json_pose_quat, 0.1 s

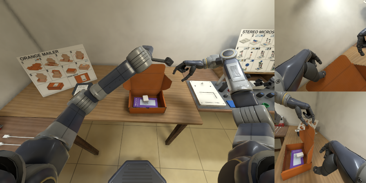R 591 -261 969, -18 52 -84, 66 70 29, 35, tips 15 12 125, 15 81 126, 6 43 74, -10 40 66, -21 39 59. L 602 -65 1063, 49 -10 -87, -85 17 -50, 15, tips 15 -26 125, 15 -68 126, 7 -43 74, -9 -40 66, -21 -39 59. Base. Head 0 48. Camera 113 -3 1359, 67 0 -75, 0 -100 0
{"right": {"position": [0.591, -0.261, 0.969], "rotation": [0.179, -0.319, -0.904, -0.223], "gripper": 0.035, "thumb": [0.015, 0.012, 0.125], "index": [0.015, 0.081, 0.126], "middle": [0.006, 0.043, 0.074], "ring": [-0.010, 0.040, 0.066], "little": [-0.021, 0.039, 0.059]}, "left": {"position": [0.602, -0.065, 1.063], "rotation": [0.163, -0.612, 0.748, -0.200], "gripper": 0.015, "thumb": [0.015, -0.026, 0.125], "index": [0.015, -0.068, 0.126], "middle": [0.007, -0.043, 0.074], "ring": [-0.009, -0.040, 0.066], "little": [-0.021, -0.039, 0.059]}, "base": [0.000, 0.000, 0.000], "head": [-0.001, 0.838]}

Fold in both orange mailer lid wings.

{"right": {"position": [0.591, -0.260, 0.969], "rotation": [0.178, -0.319, -0.904, -0.222], "gripper": 0.034, "index": [0.015, 0.080, 0.126], "little": [-0.020, 0.039, 0.059]}, "left": {"position": [0.602, -0.064, 1.036], "rotation": [0.162, -0.612, 0.748, -0.202], "gripper": 0.014, "ring": [-0.010, -0.041, 0.066]}, "head": [0.001, 0.839]}
